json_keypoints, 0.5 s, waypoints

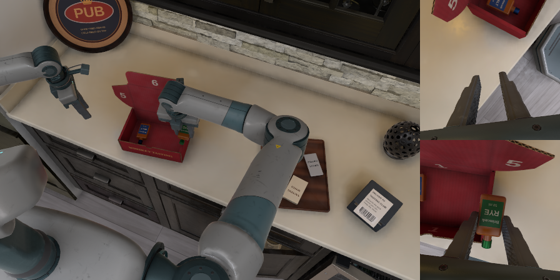R 619 -12 129, 17 0 -99, 4 -100 1, 41. L 584 335 178, 9 -8 -99, -80 -60 -2, 33. Base. Camera 14 -276 1151, 50 14 -85, 26 -96 -1
{"right": {"points": [598.9, -11.8, 247.2, 618.0, 18.5, 128.7, 620.1, -42.2, 129.1]}, "left": {"points": [573.3, 344.8, 297.4, 563.1, 319.6, 177.6, 605.0, 351.3, 178.9]}, "base": [0.0, 0.0, 0.000]}

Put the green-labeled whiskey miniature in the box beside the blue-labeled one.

{"right": {"points": [621.4, 109.9, 196.8, 641.1, 138.1, 78.5, 643.0, 82.7, 78.6]}, "left": {"points": [573.4, 345.1, 297.3, 563.2, 319.9, 177.5, 605.1, 351.6, 178.8]}, "base": [0.0, -0.1, 0.000]}
